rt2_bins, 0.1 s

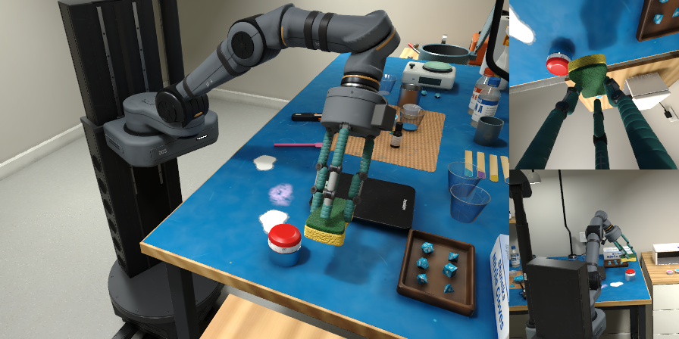R 724 -14 140, 23 -51 -83, 63 73 -28, 48. Base. Camera 1035 -452 543, -64 56 -53, 66 75 0

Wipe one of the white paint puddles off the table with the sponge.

0 128 128 128 128 128 128 162 120 144 121
